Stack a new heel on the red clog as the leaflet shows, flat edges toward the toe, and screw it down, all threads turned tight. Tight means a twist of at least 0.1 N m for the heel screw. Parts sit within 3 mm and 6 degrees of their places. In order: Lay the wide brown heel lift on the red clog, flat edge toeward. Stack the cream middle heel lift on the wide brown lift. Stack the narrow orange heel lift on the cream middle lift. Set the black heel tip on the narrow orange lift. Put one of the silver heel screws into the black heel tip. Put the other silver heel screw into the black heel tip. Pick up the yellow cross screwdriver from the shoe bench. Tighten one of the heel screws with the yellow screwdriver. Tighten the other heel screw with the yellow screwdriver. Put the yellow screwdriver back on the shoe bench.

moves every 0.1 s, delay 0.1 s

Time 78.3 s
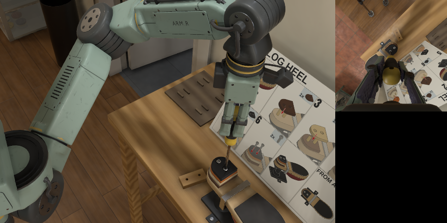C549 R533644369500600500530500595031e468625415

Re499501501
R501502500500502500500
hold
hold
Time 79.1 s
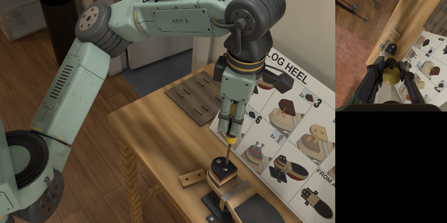C549 R533642370500600500533500594031e467624414

R499499497500445499500e488485495
R500500497500444500500e495492497
R501500497499442500500e500497498
R501500497500443499500e502500499
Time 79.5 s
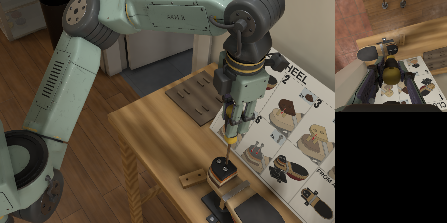C549 R533642368500600500454500589031e462617412

R502500497500442500500e503501499
R502500497500442500500e505502499
R503500498500443500500e502500499
R503500499500444500500e502500499
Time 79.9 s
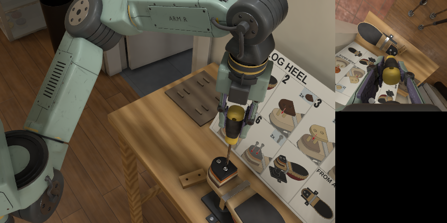C549 R534642367500600500401500512031e464617411

R503500499500442500500e504502500
R503500500500442499500e503502500
R503500501500442499500e499498499
R503500502499443500500e499498499
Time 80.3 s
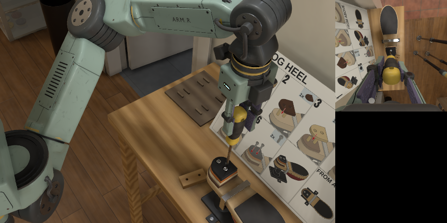C549 R535642367500600501420501440031e465617411

R503500503499442500500e501501500
R502500503500443500500e503504501
R501500503500442500500e500501500
R501500503500443500500e499500500
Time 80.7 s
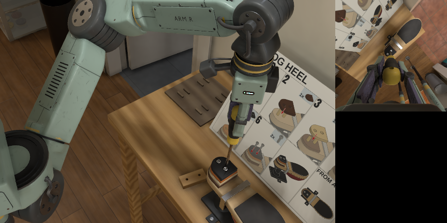C549 R536642368500600500494500400031e465617411

R500500503500442500500e500501501
R499500503500443500500e498500502
R498500503500443500500e496498501
R498500503500447500500e498503503
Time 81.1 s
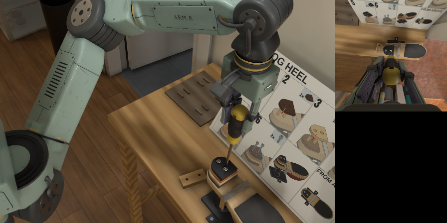C549 R536642369500600500573500432031e465617411

R499504502500468500500e501507504
R500507500500493500500e502508504
R501505499500523500500e507511504
R502502498500546500500e511513503
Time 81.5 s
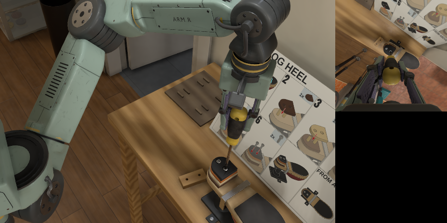C549 R535644370500600500591500459031e465619412

R502503497500557500500
R501503497500559500500e512514502
R501503497500559500500e505505500
R500503497500560500500e502501500
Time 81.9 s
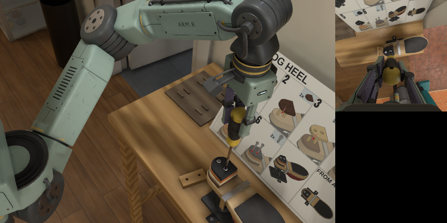C549 R536644369501600500532500405031e470625414

R499503497501561500500e501501500
R499503497501561500500e501501500
R498503498501560500500e500501501
R498503499501559500500e498500501
